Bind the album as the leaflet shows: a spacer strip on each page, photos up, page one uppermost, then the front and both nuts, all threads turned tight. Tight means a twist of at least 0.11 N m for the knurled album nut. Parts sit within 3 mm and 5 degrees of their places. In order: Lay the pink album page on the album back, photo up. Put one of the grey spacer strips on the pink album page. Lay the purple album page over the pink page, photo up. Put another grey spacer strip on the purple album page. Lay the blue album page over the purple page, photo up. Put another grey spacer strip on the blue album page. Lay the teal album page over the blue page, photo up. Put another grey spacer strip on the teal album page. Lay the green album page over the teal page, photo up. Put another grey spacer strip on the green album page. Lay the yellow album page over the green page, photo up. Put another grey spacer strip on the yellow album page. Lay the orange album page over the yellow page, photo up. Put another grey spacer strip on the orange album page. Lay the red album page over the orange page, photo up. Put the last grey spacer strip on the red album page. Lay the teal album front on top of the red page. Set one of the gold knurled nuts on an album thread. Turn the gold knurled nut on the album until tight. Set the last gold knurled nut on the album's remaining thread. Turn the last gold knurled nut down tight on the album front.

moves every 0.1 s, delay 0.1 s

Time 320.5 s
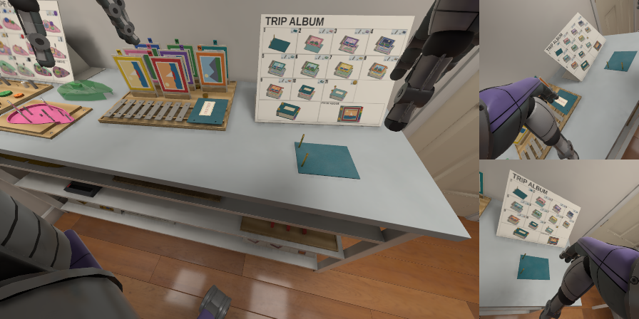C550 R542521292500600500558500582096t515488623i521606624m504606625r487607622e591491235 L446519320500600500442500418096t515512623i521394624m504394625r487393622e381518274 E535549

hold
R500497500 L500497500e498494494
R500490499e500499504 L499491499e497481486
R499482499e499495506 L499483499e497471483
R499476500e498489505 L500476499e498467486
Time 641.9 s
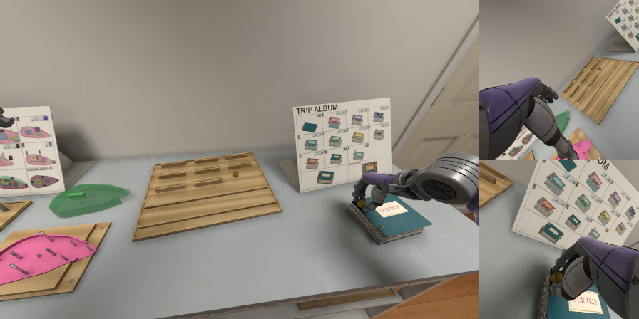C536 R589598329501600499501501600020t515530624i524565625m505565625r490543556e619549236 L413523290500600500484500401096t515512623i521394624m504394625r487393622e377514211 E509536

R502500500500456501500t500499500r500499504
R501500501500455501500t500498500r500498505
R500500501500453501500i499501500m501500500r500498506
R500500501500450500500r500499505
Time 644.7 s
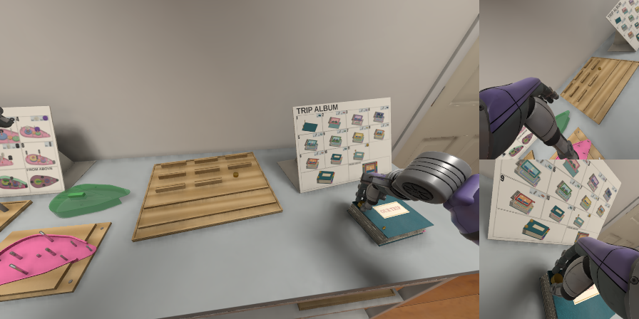C537 R589598329500600500535500594018t514530624i524562625m506563625r490541557e617553239 L413523290500600500484500401096t515512623i521394624m504394625r487393622e377514211 E509536

R501500500500454500500
R501499501501454501500i500502500m500502500r500500502
R501499501501456501500i500502500r500499505
R501499501500454500500r500499506e494501517
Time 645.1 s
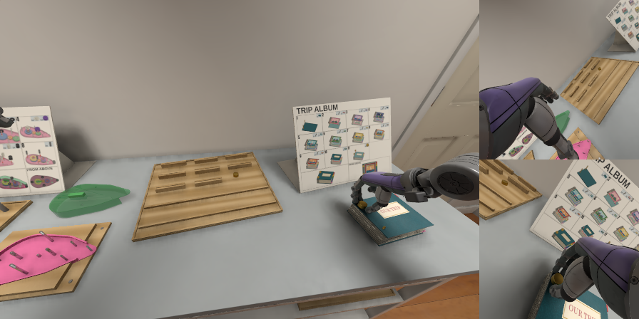C536 R589598329501600499470501596023t514527624i524565625m506566625r490541557e619550235 L413523290500600500484500401096t515512623i521394624m504394625r487393622e377514211 E509536

R501500501500453500500m501501500r500499506
R500500501500451500500r500500504
R500501501500448500500t501500500r500500503
R499500501500449500500t501505500i500496500m500495500
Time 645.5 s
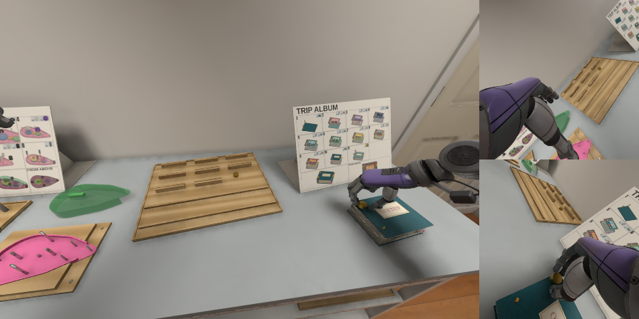C536 R589598329501600500416500554025t514527624i524566625m506567625r490540564e614552246 L413523290500600500484500401096t515512623i521394624m504394625r487393622e377514211 E509536

R499500500499455500500m500495500
R500500500499469499500t500505500i500496500m500495500
R500500500499485499500t500503499i499500500m500500499
Rt501513496i499496499m499496498r500500498
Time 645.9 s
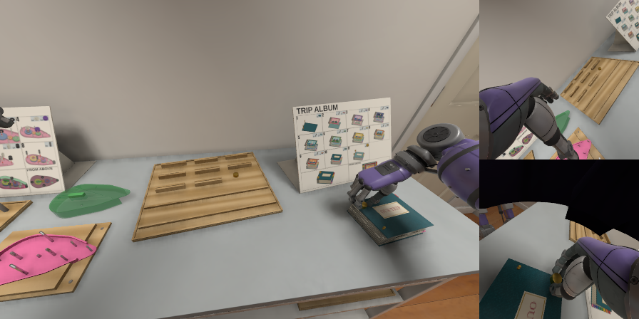C537 R589598329499600501400499493017t515530625i524563625m507562625r490540566e603551263 L413523290500600500484500401096t515512623i521394624m504394625r487393622e377514211 E509536

Rt502521492i498491497m499492496r500500497
Rt502522492i499490496m499491496
Rt503521492i498488496m500490496r500500497
R500499500500507499500r500500497
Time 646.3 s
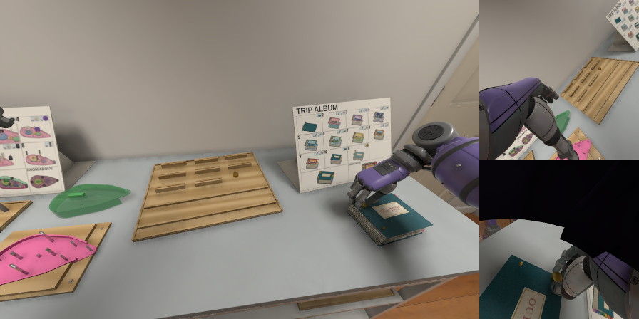C537 R589598329500600500401500489013t515534623i524563625m506561624r490540563e602551264 L413523290500600500484500401096t515512623i521394624m504394625r487393622e377514211 E509536

R500499500501522499500e519501477
R501499500501537500500t502520493m500492497r500500497
R501499499500548500500t502519494i499490497m500493497
R501499499500552500500t502517494r500501497
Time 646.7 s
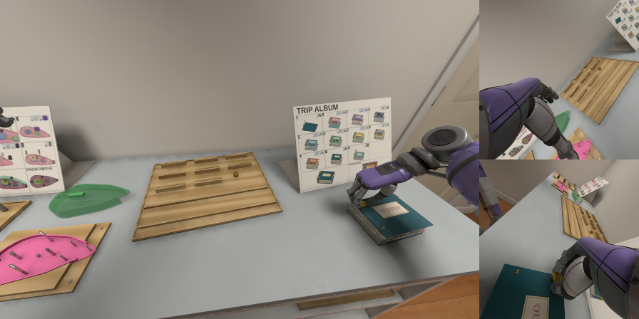C537 R589598329501600500402501520013t515533624i523562625m506560624r490540560e609552256 L413523290500600500484500401096t515512623i521394624m504394625r487393622e377514211 E509536

R500499499501552501500t502516495i499491498m499494498
R499499499502548501500t502514496i498492498
R499499499501545500500t502512496i498493498m500495498r500501499e511489475
R499499499501544500500t503511496i499495498m500496498
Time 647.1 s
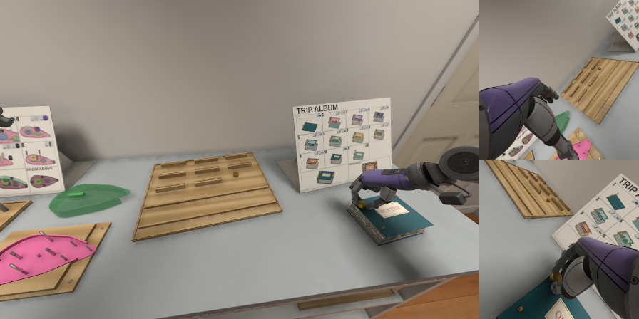C536 R589598329501600500442501581013t514533624i524562625m506560624r490541557e618550239 L413523290500600500484500401096t515512623i521394624m504394625r487393622e377514211 E509536

R499500500501546500500t503509497i499496498m500497498r500501499e499510495
R499500500501549501500t502509498m500497499r500501499
R499499500501549500500t502512496i499493498m500495498
R499499501500544500500t503517494i499491497m500493497
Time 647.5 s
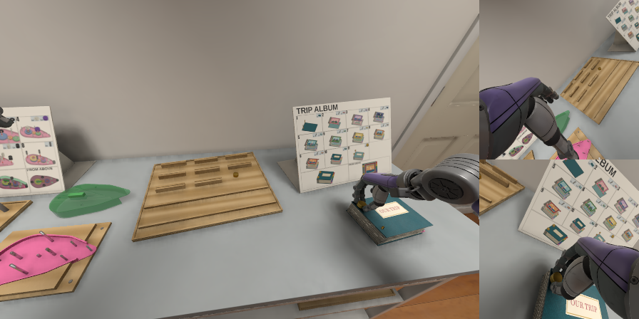C536 R589598329500600500508500600014t515532624i523562625m506561624r490543556e618552236 L413523290500600500484500401096t515512623i521394624m504394625r487393622e377514211 E509536

R500499501500531500500t501508498i499495499m500496499
R500499500500514499500t500499500i499500500m499500500
R501499500500495499500t500498500i500501500m500501500
R501499500499477500500t500498500i500502500m500502500
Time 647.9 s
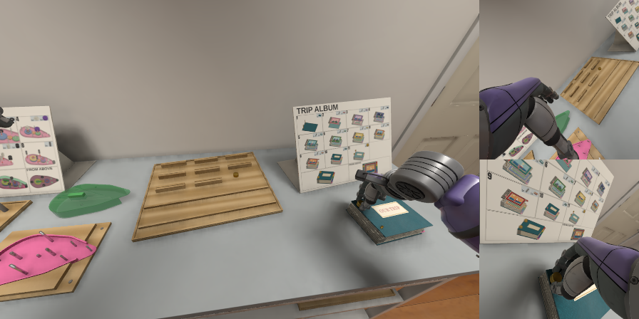C537 R589598329500600500551499586015t515532624i524563625m506561625r490543556e615556242 L413523290500600500484500401096t515512623i521394624m504394625r487393622e377514211 E509536

R501500499499464500500t500498500i500502500m500503500
R500500499500456500500i500502500
R501501500500454500500e507488488
R501500500500454500500
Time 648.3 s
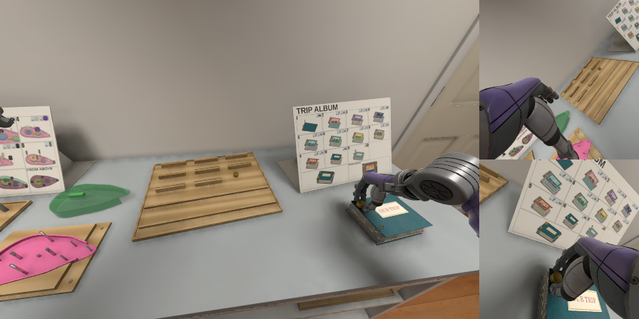C536 R589598329501600500505500600021t515530624i524566625m506564625r490543556e618553236 L413523290500600500484500401096t515512623i521394624m504394625r487393622e377514211 E509536

R501499500500454501500
R501500501500452501500t500499500i500499500r500499502
R501500501500451500500
R500500501500449500500
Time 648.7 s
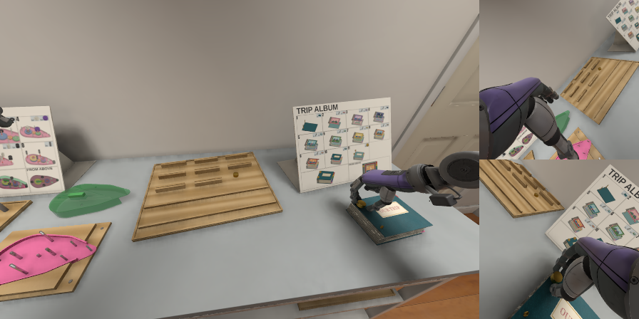C536 R589598329501600500440501580022t514529624i524567625m506565625r490543556e617552239 L413523290500600500484500401096t515512623i521394624m504394625r487393622e377514211 E509536

R500500501500447500500m501501501r500499503
R500500500500449500500t501504501i499500500r500498509
R500500500499456499500i500501500
R500500500499471499500t501500500i500499500m500499500
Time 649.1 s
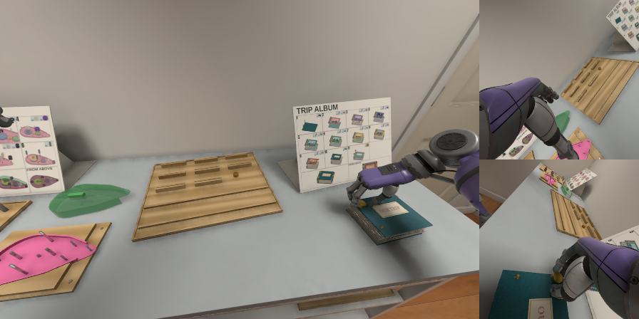C537 R589598329500600501401499516022t515529624i524566625m506566626r490541561e608554256 L413523290500600500484500401096t515512623i521394624m504394625r487393622e377514211 E509536

R500500500499489499500t501509497i500493499m500493498r500501500
R501501500500507499500t502519493i499488497m499488496r500500497e506499493
R501500500500525499500t503527489i498485496m499485494
R501500499500539499500i498488496m499486494r500500497
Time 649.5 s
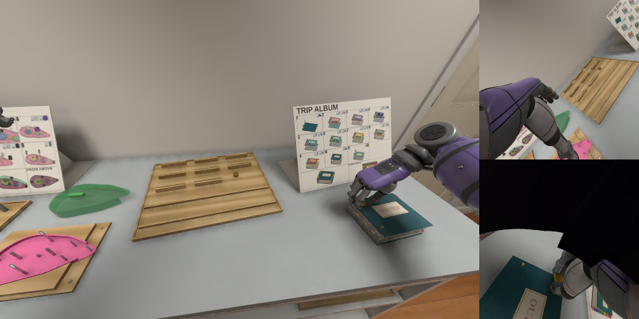C537 R589598329500600500400500495014t516533624i524562625m506563625r490540565e604552263 L413523290500600500484500401096t515512623i521394624m504394625r487393622e377514211 E509536

R501500499500550499500t502524490i498490496r500500497
R500499499501552500500t502521492i498491497m500488495r500500497e526496453
R500499499501552501500t501519493i499492498m500489496r500500497
R500499499501549501500t501516494i499494498m500491496r500501497
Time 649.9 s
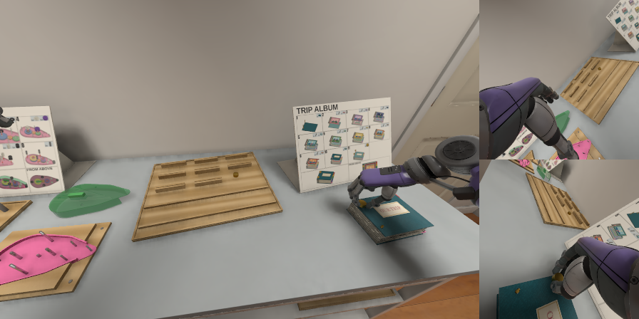C536 R589598329502600500419502559013t516534624i523561625m506563625r490540561e614553245 L413523290500600500484500401096t515512623i521394624m504394625r487393622e377514211 E509536

R499499499501547500500t501514495m500492497r500501497
R499500499501547500500t500512496i499495498m500492497e503503487
R499500500501549500500t500511496i499496498r500501498e497515497
R499499500501550500500t501512496
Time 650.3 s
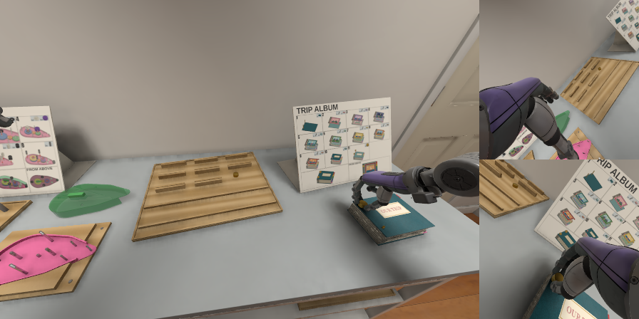C537 R589598329501600499478501597014t516534624i523561625m507563625r490541557e618552235 L413523290500600500484500401096t515512623i521394624m504394625r487393622e377514211 E509536

R499499500501548500500t501514496i499495499r500501499
R500499501501540500500t501513496
R500499501501524499500t500505499i500498500m500497499
R500499500500507499500t500499500i500501500m500501500
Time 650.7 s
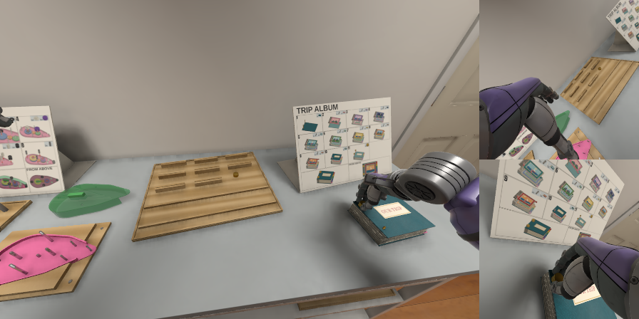C537 R589598329500600500544500590014t515533624i523561625m507563625r490542556e615558240 L413523290500600500484500401096t515512623i521394624m504394625r487393622e377514211 E509536

R500499500500487500500m500501500r500499500
R500500500500471500500t500498500i500502500m500502500
R500500499500459500500t500498500i500503500m500502500
R501500499500452500500e509485485
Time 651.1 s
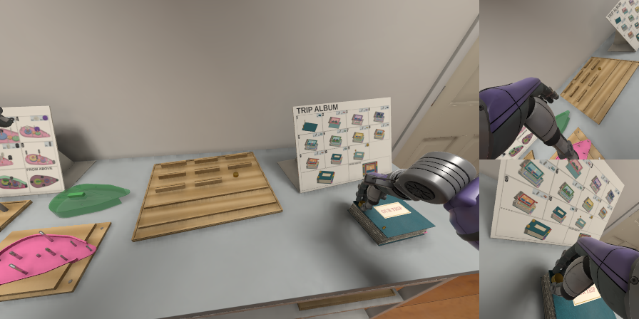C536 R589598329501600500531500595018t515531624i523563625m507565626r490542556e616557238 L413523290500600500484500401096t515512623i521394624m504394625r487393622e377514211 E509536

R501499500500450500500i500501499
R501499501500453500500i500499499
R501500501500452501500t500498500i500501500r500499505
R501500501500452501500
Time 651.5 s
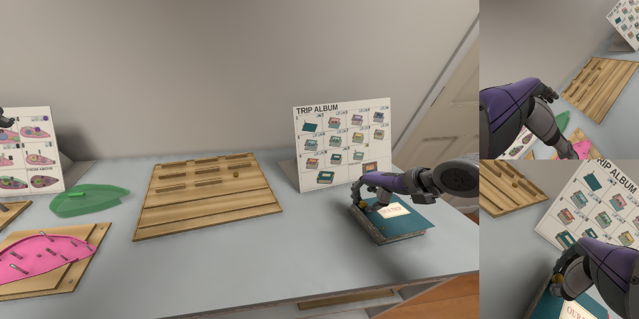C536 R589598329502600499461501592021t515530624i523564624m507567626r490541556e618553236 L413523290500600500484500401096t515512623i521394624m504394625r487393622e377514211 E509536

R501499501500450501500t500498500i500502501r500499506
R500499501500447500500r500500505
R499500501500448500500t500503501i500498501m500495500r500500505e475495548
R499500501500452500500t500504500i500496500
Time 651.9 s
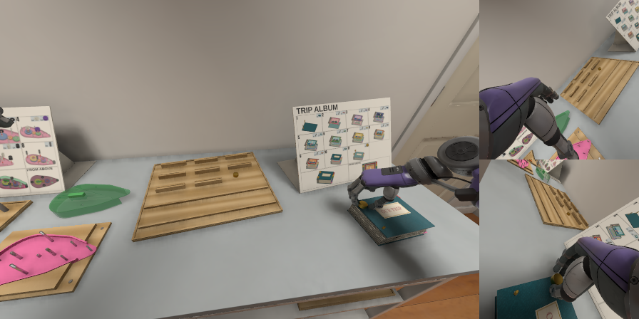C536 R589598329501600500409500542024t515528624i523566625m507567626r490540563e611556249 L413523290500600500484500401096t515512623i521394624m504394625r487393622e377514211 E509536

R500499501500463499500t500505500i500495500m500495500
R500500500499481499500t500505498i500498499m499499499
Rt501512496i499496498m499496497r500500497
Rt501515495i499495498m499495497
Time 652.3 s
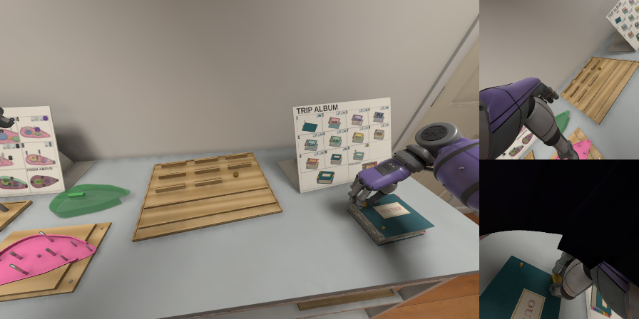C537 R589598329499600501400499490017t515530625i524562625m507562626r490540566e602553264 L413523290500600500484500401096t515512623i521394624m504394625r487393622e377514211 E509536

R500499500500500499500t501517494i499493497m500492496r500500497
Rt502524491i499489496m500489495r500500497
R500499500t502524490i498488496m500488495
Rt502526490i498488496m499488495r500500497
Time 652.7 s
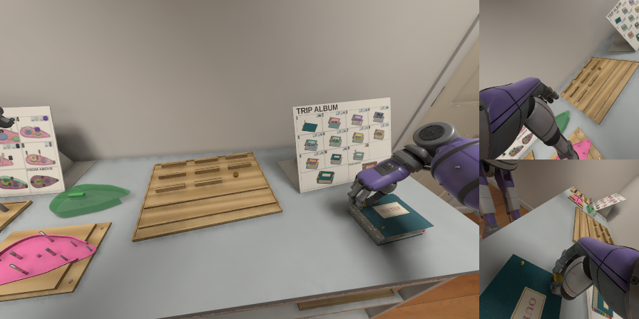C537 R589598329500600500401500490013t516533623i524561624m506561624r490540562e602553264 L413523290500600500484500401096t515512623i521394624m504394625r487393622e377514211 E509536

R500499500500507500500t501525490r500501497
R500499500500522500500t501523491m500489495
R501499499500537499500t501520492i498490497m501490496r500501497
R501499499500547499500t502517494i498491498m500491497e528504454
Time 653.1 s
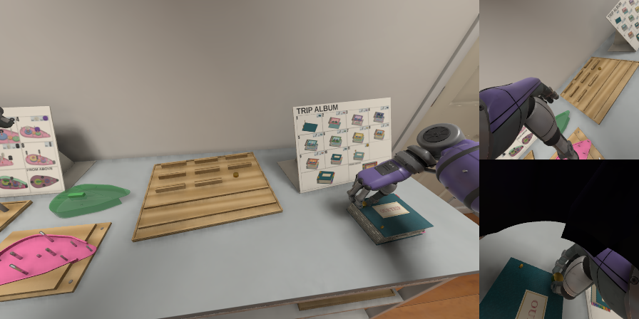C537 R589598329500600500400500505012t515534623i524561624m505561624r490541558e605554260 L413523290500600500484500401096t515512623i521394624m504394625r487393622e377514211 E509536

R500499499501552500500t502516495i498492498m500493498r500501498
R499499499501553501500t501514496i499493498
R499499499501550501500t501511496i499495498m500495497r500501499
R499499499501547501500t501509497i499496499m500496498
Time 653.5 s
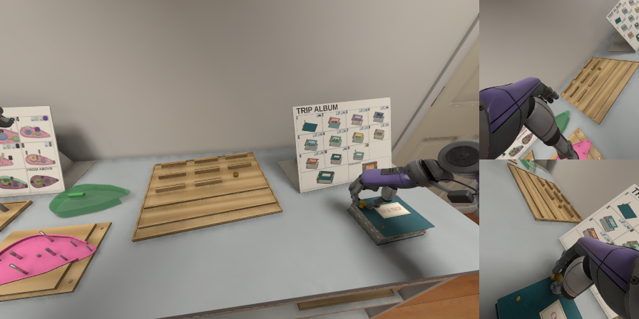C536 R589598329502600499429502571014t514533624i523561625m506561625r490542556e615555242 L413523290500600500484500401096t515512623i521394624m504394625r487393622e377514211 E509536

R499499499501547500500t502508498i499497499
R499499500501549500500t502510497i499495499m500494498e497513497
R499499500501552500500t503513496i499494498m500493497
R499499501501548500500
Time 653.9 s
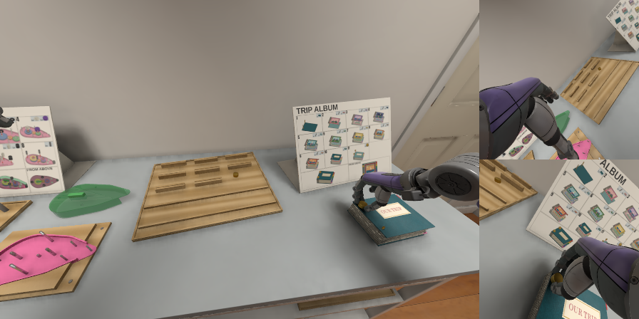C536 R589598329501600499493501600014t514532624i523561625m506562625r490543555e617555235 L413523290500600500484500401096t515512623i521394624m504394625r487393622e377514211 E509536

R500499501501542499500t502511497i499495498m500494498
R500499501500527499500t501504499i500498499m500498499
R500499500500509500500t499500500i500501500m500501500
R500500500499489500500t500499500i500501500m500501500
